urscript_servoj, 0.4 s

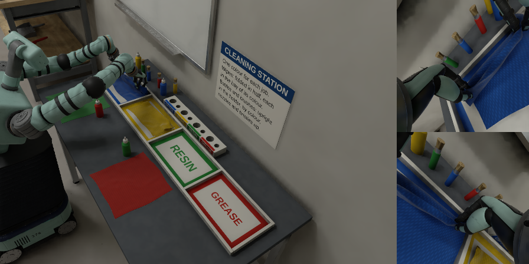R joints 143 50 -112 74 -98 66 -142, 744 -109 48, -9 5 -99, 100 -4 -9, 1, tips 9 29 105, 18 37 104, 3 49 105. L joints 106 28 -30 67 86 -128 84, 729 57 51, -16 0 -99, -99 4 16, 0, tips 13 -26 105, 18 -39 105, 3 -38 106. Torso joints 31. Base. Camera 95 -1402 1066, 47 56 -68, 80 -60 7
servoj([2.4938, 0.8747, -1.9602, 1.2832, -1.7162, 1.1501, -2.4826]) # right
rq_move(250) # right
set_thumb([0.009, 0.029, 0.105]) # right
set_index([0.018, 0.037, 0.104]) # right
set_middle([0.003, 0.049, 0.105]) # right
servoj([1.8428, 0.4856, -0.5196, 1.1765, 1.4988, -2.2408, 1.4742]) # left
rq_move(254) # left
set_thumb([0.013, -0.026, 0.105]) # left
set_index([0.018, -0.039, 0.105]) # left
set_middle([0.003, -0.038, 0.106]) # left
set_torso([0.031])
set_base([0.000, 0.000, 0.0000])

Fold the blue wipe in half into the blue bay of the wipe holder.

servoj([2.4751, 0.7962, -1.9380, 1.0645, -1.5785, 1.3311, -2.7472]) # right
rq_move(255) # right
set_thumb([0.013, 0.032, 0.104]) # right
set_index([0.018, 0.036, 0.103]) # right
servoj([1.9595, 0.4306, -0.5039, 0.9113, 1.5718, -2.2896, 1.4023]) # left
set_thumb([0.012, -0.031, 0.104]) # left
set_index([0.018, -0.037, 0.104]) # left
set_middle([0.003, -0.037, 0.105]) # left
